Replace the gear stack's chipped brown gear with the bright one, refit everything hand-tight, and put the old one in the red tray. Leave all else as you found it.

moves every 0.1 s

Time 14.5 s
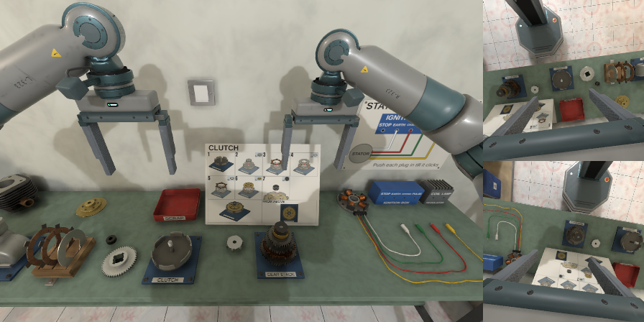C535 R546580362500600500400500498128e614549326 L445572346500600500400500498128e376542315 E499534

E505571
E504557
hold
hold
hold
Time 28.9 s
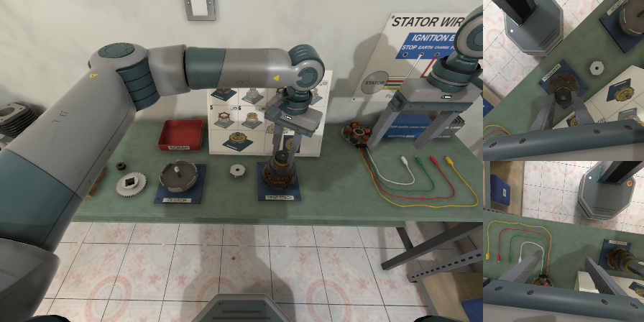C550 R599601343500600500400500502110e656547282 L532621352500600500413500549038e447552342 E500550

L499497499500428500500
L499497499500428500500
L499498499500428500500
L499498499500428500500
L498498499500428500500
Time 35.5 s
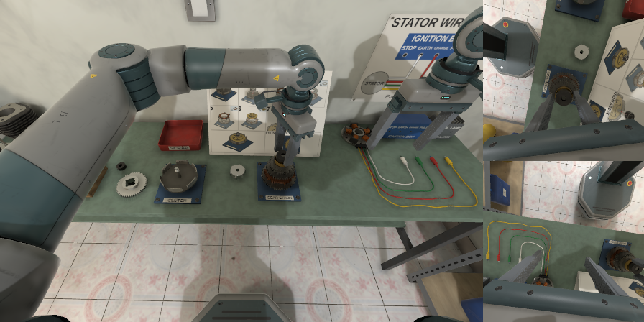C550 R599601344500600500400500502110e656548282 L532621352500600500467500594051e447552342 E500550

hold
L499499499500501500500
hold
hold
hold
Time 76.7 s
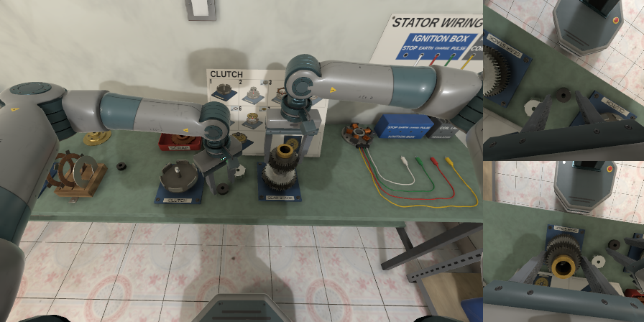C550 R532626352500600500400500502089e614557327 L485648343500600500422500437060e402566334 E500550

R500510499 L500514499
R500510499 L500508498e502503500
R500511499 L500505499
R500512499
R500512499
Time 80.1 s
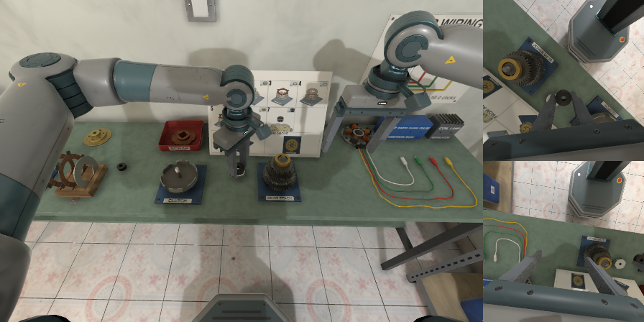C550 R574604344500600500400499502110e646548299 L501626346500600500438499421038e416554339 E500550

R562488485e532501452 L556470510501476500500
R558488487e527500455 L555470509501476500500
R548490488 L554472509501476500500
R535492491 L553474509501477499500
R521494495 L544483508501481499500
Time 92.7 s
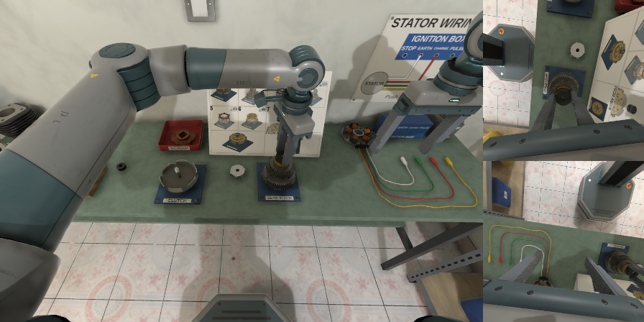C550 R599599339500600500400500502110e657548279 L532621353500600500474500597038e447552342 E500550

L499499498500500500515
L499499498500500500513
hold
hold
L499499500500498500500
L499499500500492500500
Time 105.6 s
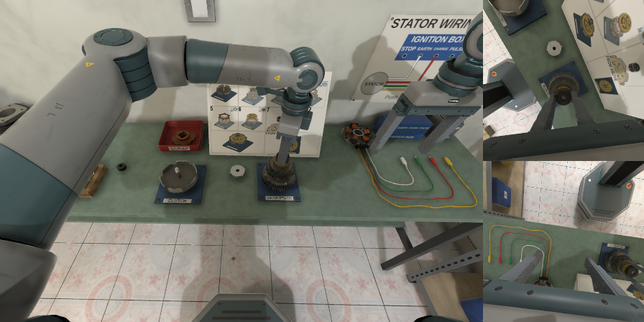C550 R599600339500600500400500502110e657548279 L532622353500600500538500593038e448547341 E500550

L499500499500559500500
L499500499500566500500
L499500499500569500500
L499500499500570500500
L499500499500570500500
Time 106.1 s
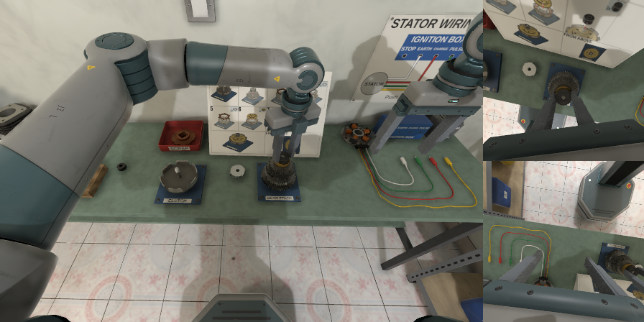C550 R599600339500600500400500502110e657548279 L532622353500600500596500526038e448548342 E500550

L499500499500570500500
L499500499500570500500
L500500499500570500500
L500500499500570500500
L500500499500570500500
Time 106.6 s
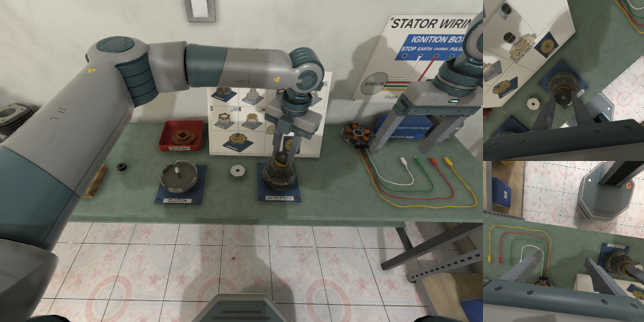C550 R599600339500600500400500502110e657548279 L532622353500600500573500432038e448550342 E500550

L500500499500570500500
L500500499500570500500
L500500499500570500500
L500500498500570500500
L500500498500570500500
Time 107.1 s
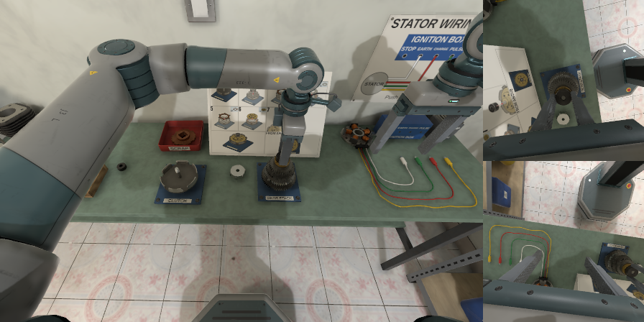C550 R599600339500600500400500502110e658548279 L532622353500600500481500402038e448551342 E500550

L500500498500570500500
L500500498500571500500
L500500498500571500500
L500499498500570500500
L500499498500570500500
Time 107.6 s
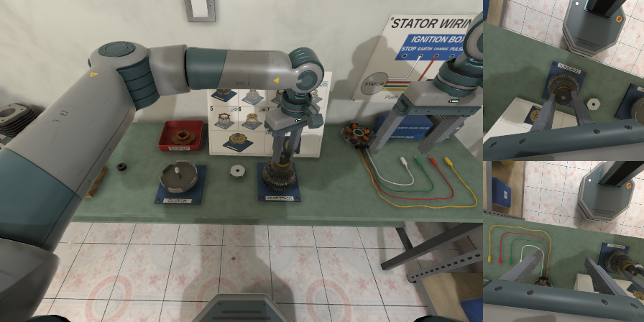C550 R599600339500600500400500502110e657548279 L532622353500600500406500465038e447552342 E500550

L500499498500570500500
L500499498500570500500
L500499498500562500500
L499499498500549500500
L499499498500532500500
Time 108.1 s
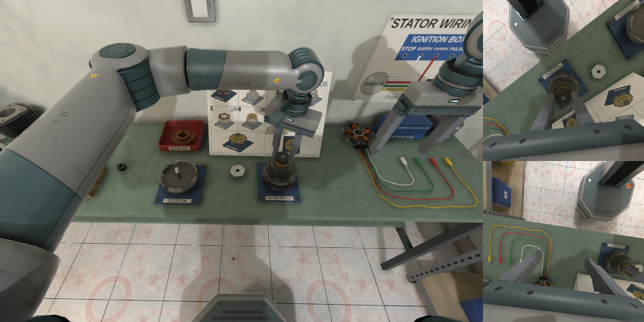C550 R599600339500600500400500502110e657548279 L532622353500600500415500553038e447552342 E500550

L499499498500518500500
hold
hold
hold
hold
L500499499500502500521
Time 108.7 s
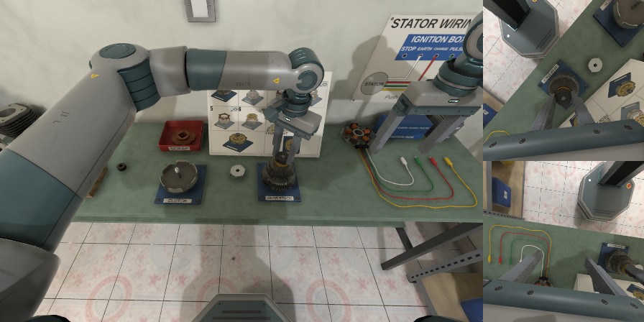C550 R599600339500600500400500502110e657548279 L532622353500600500424500565039e447552342 E500550

hold
hold
hold
L499496499
L499490499
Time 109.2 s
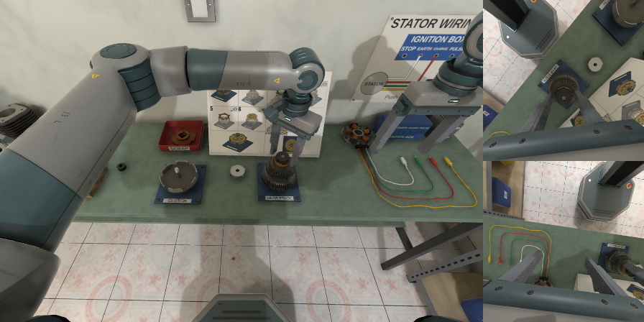C550 R599600339500600500400500502110e657548279 L532622353500600500425500566060e448552342 E500550

L495479497
L489468493
L476463486
L461468478500499500500
L450474472
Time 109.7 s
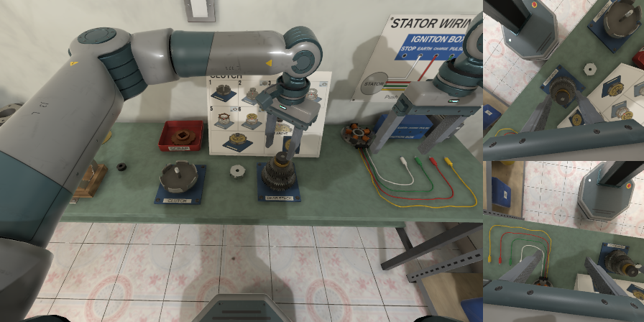C550 R599600339500600500400500502110e657548279 L526611349500600500425500566060e441545342 E500550

L443480468
L441482467
L441483466499499500500
L443484467e447490488
L446485469499499501500e450490487
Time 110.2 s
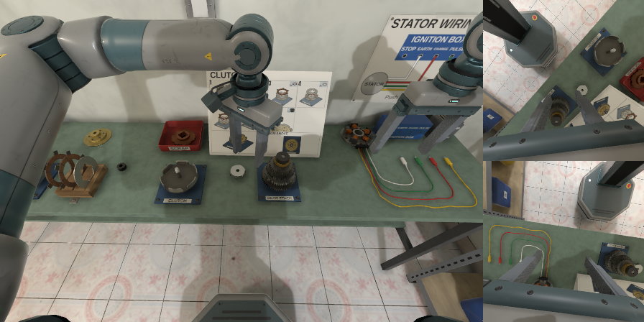C550 R599600339500600500400500502110e658548279 L502603336501600501424500565060e417541339 E500550

L454487474499499501500e459491487
L466491480
L479495488
L490497494
hold
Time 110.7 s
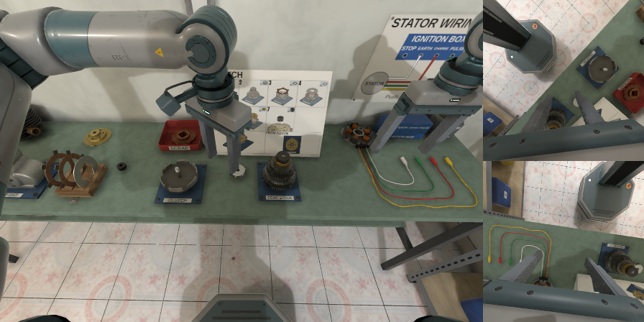C550 R599599339500600500400500502110e658548279 L490599329500600500423500564060e405538335 E500550

L498499498
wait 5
L498500499
hold
hold
L499499499
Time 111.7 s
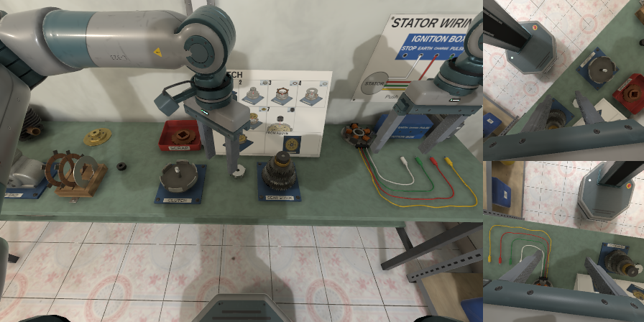C550 R599599339500600500400500502110e658548279 L489599329500600500423500564060e405538335 E500550

hold
hold
hold
hold
hold
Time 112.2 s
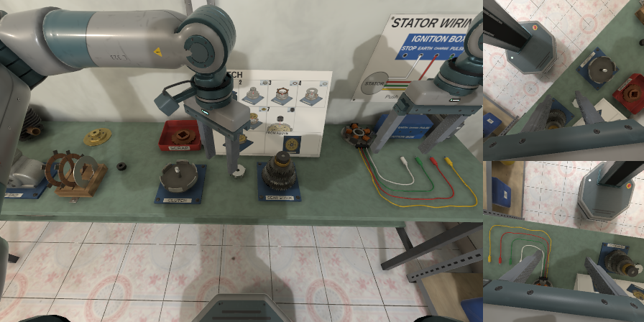C550 R599599339500600500400500502110e658548279 L489599329500600500423500564060e405538335 E500550

hold
hold
hold
hold
hold
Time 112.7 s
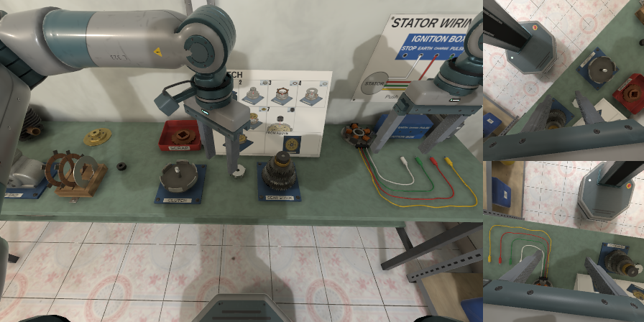C550 R599599339500600500400500502110e658548279 L489599329500600500423500564060e405538335 E500550

done
